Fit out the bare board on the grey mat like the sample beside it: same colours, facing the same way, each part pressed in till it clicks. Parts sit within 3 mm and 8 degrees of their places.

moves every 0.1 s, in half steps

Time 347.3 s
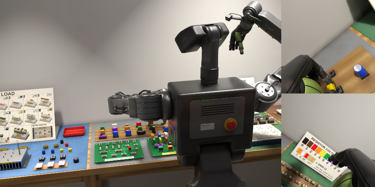C518 R615574624500600500487500599096t515488623i521606624m504606625r487607622l472604602e671570568 L526679653499600504508504400001t515466624i516442625m507456569r490460561l479461555e466622580

L474468459500554500500e429472463
L466482449500570500500m500500497r500499498l500499498e423468454
L464492443500578500500
L465498444498576499500m500500497r500499498l500499498
L468498447498572499500e454472460
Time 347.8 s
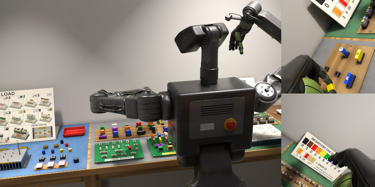C518 R614573624500600500487500599096t515488623i521606624m504606625r487607622l472604602e671571568 L519673641501600504453504412002t515466624i516442625m507456565r490459558l479460552e447615567

L469498449498572499500
L471498450500570500500m500499499r499498499l500499500
L469500449500570500500
L465500444498576499500
L465498441498582499500
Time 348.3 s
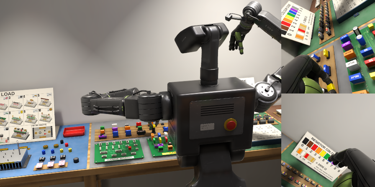C518 R614574624500600500487500599096t515488623i521606624m504606625r487607622l472604602e671571568 L509673626503600503406504467002t515466624i516442625m507455562r490458556l478458551e440615559

L465498441498582499500
L465500441497582501500
L465500441499582502500e510500514
L465500441499582502500e510496514
L465500441499582502500e510496514
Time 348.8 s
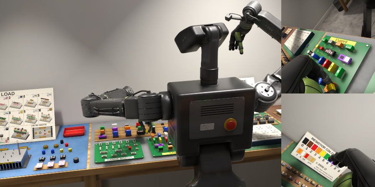C518 R614573624500600500487500599096t515488623i521606624m504606625r487607622l472604602e671571568 L499673611504600500409504542002t515466624i516442625m507455562r490457556l478458551e440616560

L465498441497580501500e511492517
L465498441498580503500e507488512
L465502444498578503500e504490508
L469504449499570502500e504494508
L474508456499560502500
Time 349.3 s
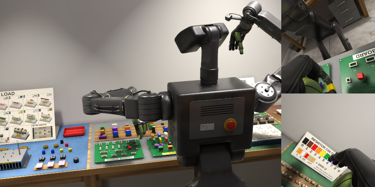C518 R614574624500600500487500599096t515488623i521606624m504606625r487607622l472604602e671571568 L490673596503600498459503591002t515466624i516442625m507455562r490457556l478458551e441614561

L478514464498548503500
L483520472498536503500
L489522483499522502500
L496518492500510500500
L498508496
